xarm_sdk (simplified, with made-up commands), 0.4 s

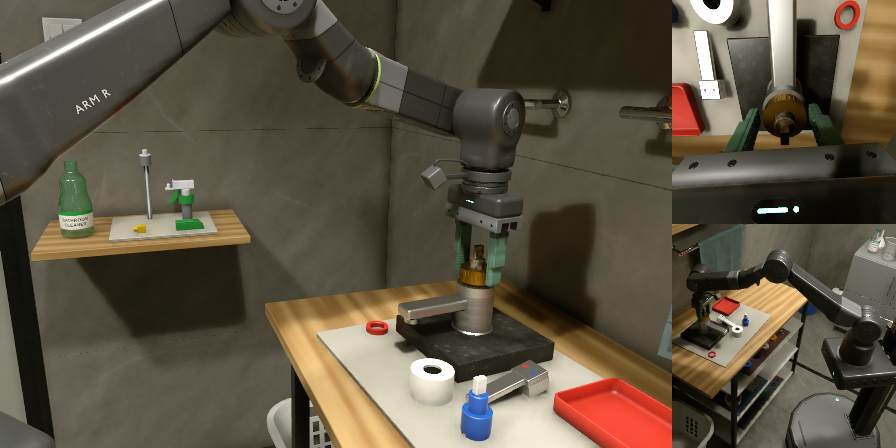R 715 -322 132, 0 0 -100, 57 83 0, 58. Camera -60 -506 410, 85 46 -26, 48 -88 1
arm.set_servo_cartesian([714.5, -322.3, 132.1, -180.0, -0.3, 145.6])
arm.set_gripper_position(451)

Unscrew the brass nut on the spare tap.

arm.set_servo_cartesian([714.4, -321.9, 134.7, -180.3, 0.0, 102.5])
